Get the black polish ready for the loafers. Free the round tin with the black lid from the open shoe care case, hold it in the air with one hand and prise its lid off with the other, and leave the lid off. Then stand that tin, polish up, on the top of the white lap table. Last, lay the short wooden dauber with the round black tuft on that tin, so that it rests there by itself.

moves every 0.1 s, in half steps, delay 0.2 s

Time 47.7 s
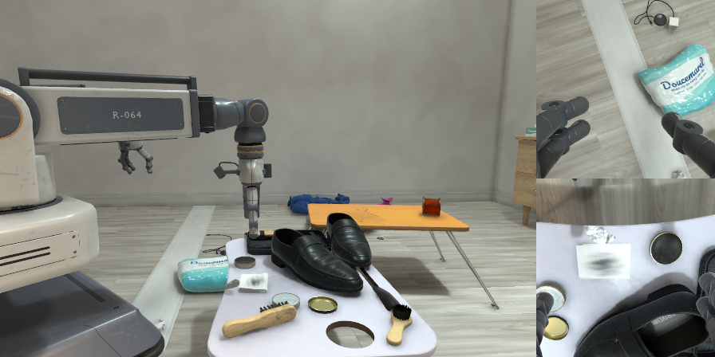C508 R490550446502600503493497600125t500428646i512570647m488571647e469490430 L382536570513591540595500468064t500541645i512460647m488460646e365483522

R521466459504536499500t500507500i500489500m500489500
R524464456503538500500t500506500i500489500m500488500
R526464458503538500500t500505500i500488500m500488500
R524470459503538500500t500506499i500488497m500488496
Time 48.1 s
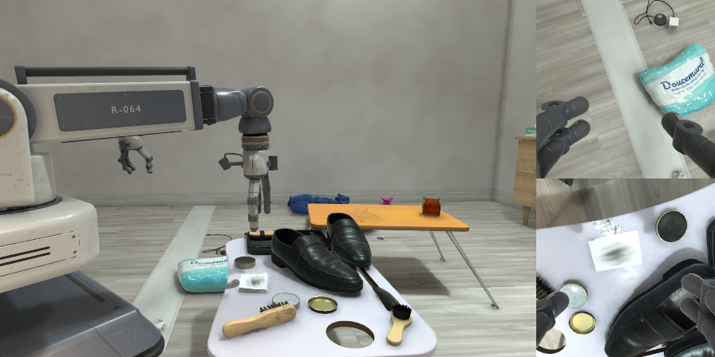C508 R494544439503600505516494599097t500441646i512555647m488555647e471486424 L382536570513591540595500468064t500541645i512460647m488460646e365483522

R524476459504538499500t500507500i500488493m500488491
R527480462503538497500t500508500i500487486m500487485
R528482463501538499500t500509498i500488487m500488488
R528488463503536500500t500510494i500490491m500489493
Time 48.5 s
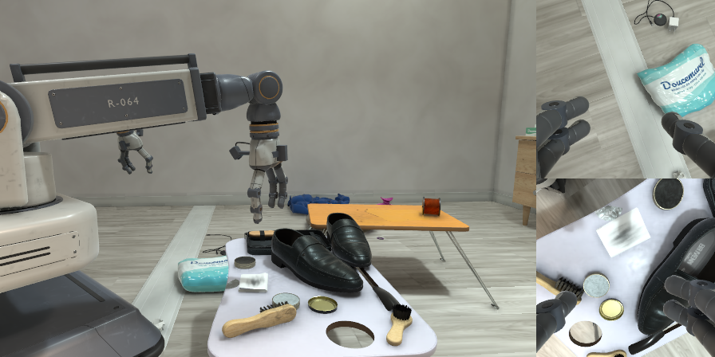C508 R500538430505600507544491590073t500449645i512539642m488539641e474482416 L382536570513591540595500468064t500541645i512460647m488460646e365483522

R530492465504536499500t500510490i500497496m500497497
R531494463503538497500t500511487i500497499m500496499
R533498465501538499500t500511490i500497500
R534504466503538500500t500509494
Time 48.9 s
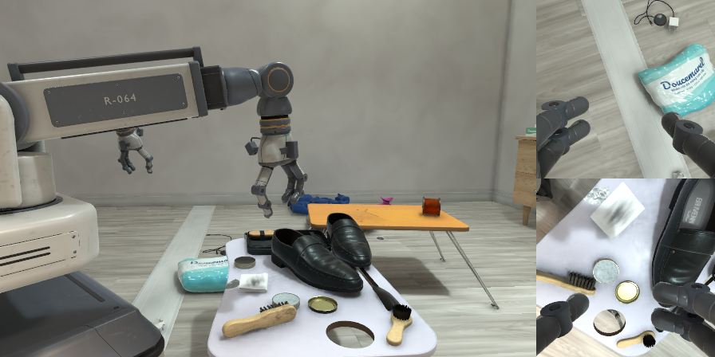C508 R506536423508599507567489574049t500462638i512529631m488528631e478480410 L382536570513591540595500468064t500541645i512460647m488460646e365483522

R535508465504538499500t500504500i500499500
R535512465503538497500t500497503i500497499m500497499
R537514466503538497500t500494502i500499500m500499500
R540518466504538499500t500504498
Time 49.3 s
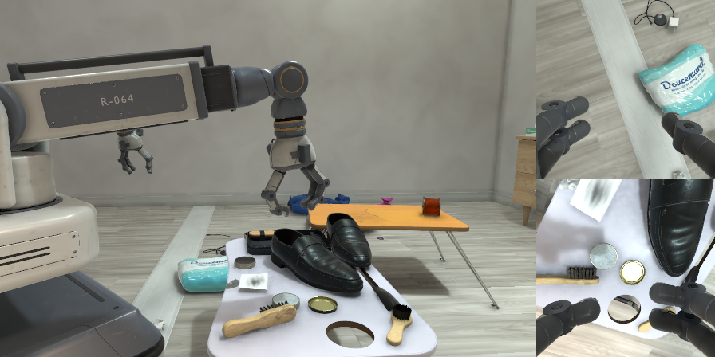C508 R514538415510599507585487551038t500471631i512526631m488526630e484481404 L382536570513591540595500468064t500541645i512460647m488460646e365483522

R543522466503538500500t500509496i500498500m500499500
R543528466501538499500t500501497i500501500m500501500
R544532465503536497500t500501499i500500499m500501500
R544534465504536499500i500501500
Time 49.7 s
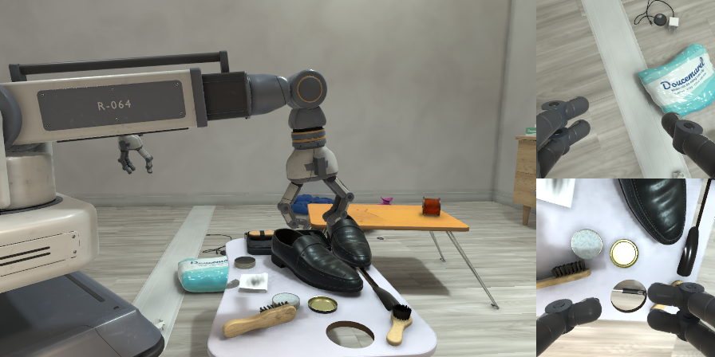C508 R523543408512599506596487525033t500474630i512525631m488524630e490484399 L382536570513591540595500468064t500541645i512460647m488460646e365483522

R545536466504538499500
R547542468503538497500
R550548465503538497500
R554556463501538499500
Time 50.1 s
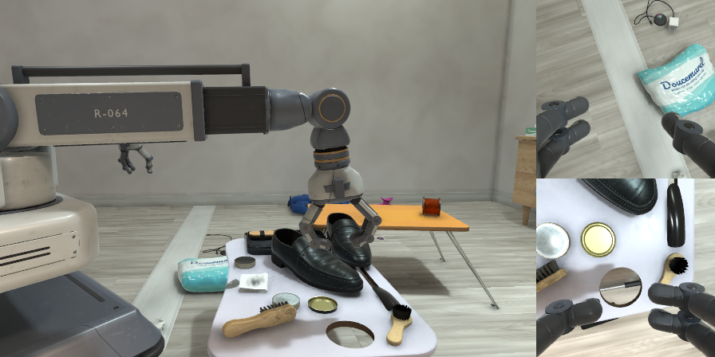C508 R533551400515599505599486496035t500473629i512525630m488525630e499490394 L382536570513591540595500468064t500541645i512460647m488460646e365483522

R555562462501538499500
R554562463503536497500
R551558466503534497500
R540548475503528497500
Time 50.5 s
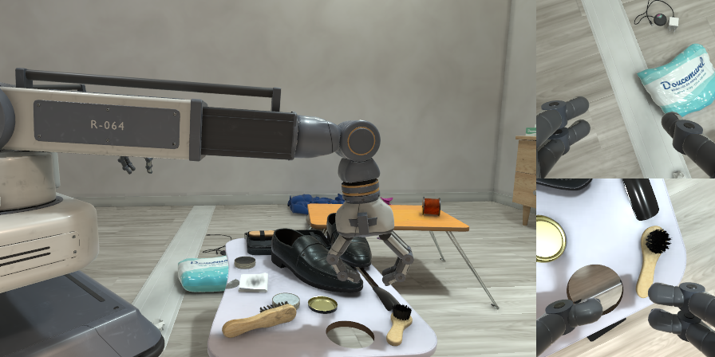C508 R545564392516599502594485468035t500473629i512525630m488525630e509501389 L382536570513591540595500468064t500541645i512460647m488460646e365483522

R527532482501520499500
R513514490501510499500
R506502497
hold
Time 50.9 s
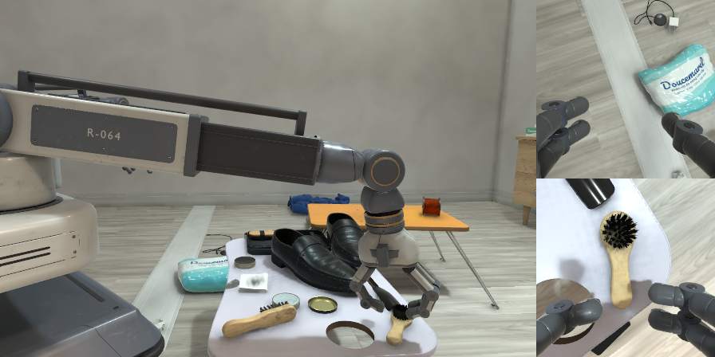C508 R553574387517599501586486451035t500473629i512525630m488525630e518510385 L382536570513591540595500468064t500541645i512460647m488460646e365483522

R500498500500500500500
R499498501499500501500
R497506500500500508500
R497514500500500517500
R497522500499500521500
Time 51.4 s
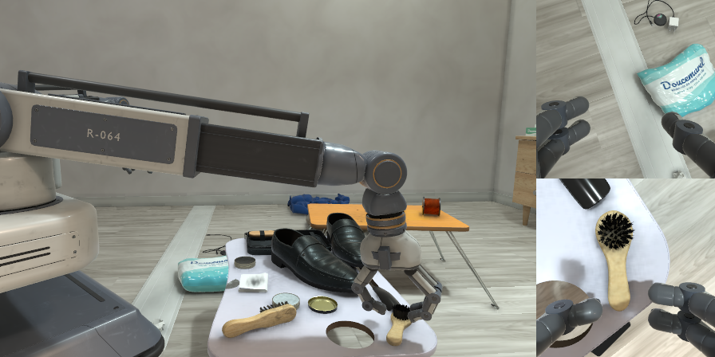C508 R553574387516599501586486451035t500473629i512525630m488525630e518510385 L382536570513591540595500468064t500541645i512460647m488460646e365483522

R497524500499500521500
R497526500499500516500
R497526500
R497524500
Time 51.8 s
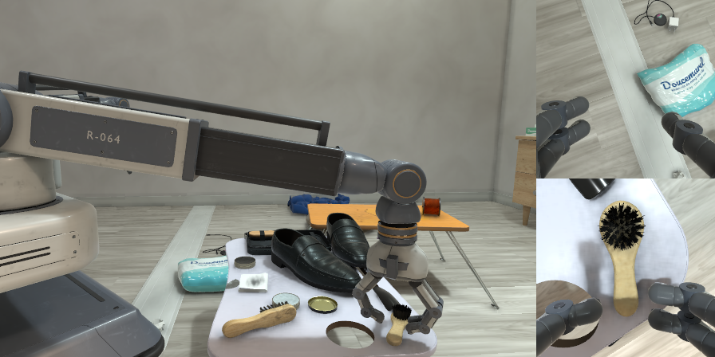C508 R552579387502600500587499451035t500473629i512525630m488525630e526514385 L382536570513591540595500468064t500541645i512460647m488460646e365483522

R500522500
R500512500
hold
hold
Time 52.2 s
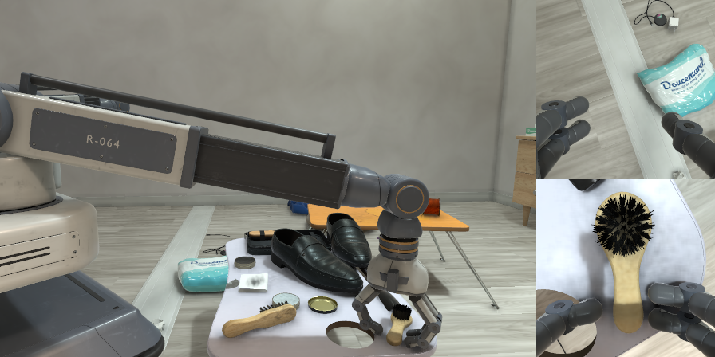C508 R552584387500600500587500451035t500473629i512525630m488525630e527519386 L382536570513591540595500468064t500541645i512460647m488460646e365483522

Rt500505501i500496501m500496501
hold
Ri500495500m500495500
Rt500503500i500495500m500495500
Ri500495500m500495500
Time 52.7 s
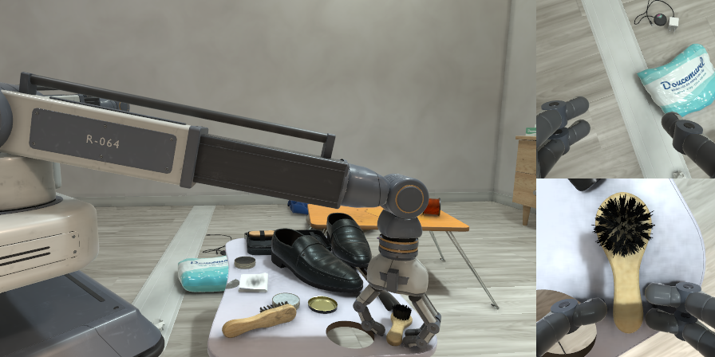C508 R552584387500600500587500451028t500477629i512522631m488522631e527519386 L382536570513591540595500468064t500541645i512460647m488460646e365483522

Rt500502500i500495500m500495500
Rt500503500i500495500m500495500
Rt500498500i500495500m500500501
Rt500500499i500500499m500499500
